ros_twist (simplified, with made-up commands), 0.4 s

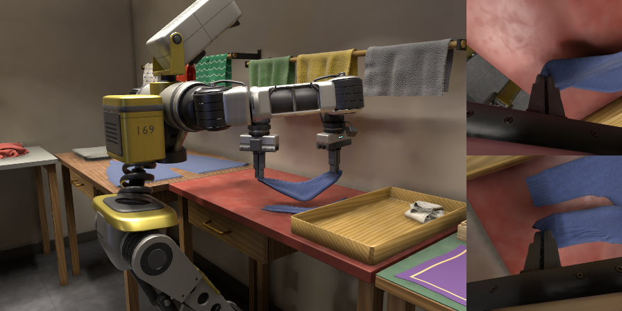R 517 -180 864, 7 0 -100, -100 -1 -7, 2. L 291 -80 864, 0 0 -100, 57 -82 0, 2. Base. Camera -410 -961 1130, 56 81 -18, 82 -57 -2

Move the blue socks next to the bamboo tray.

right_twist: {linear: {x: 0.003, y: -0.130, z: -0.005}, angular: {x: 0.00, y: 0.00, z: 0.00}}
right_gripper: {position: 0.000}
left_twist: {linear: {x: 0.001, y: -0.129, z: -0.003}, angular: {x: 0.00, y: 0.00, z: 0.00}}
left_gripper: {position: 0.002}
cmd_vel: {linear: {x: 0.000, y: 0.000}, angular: {z: 0.000}}
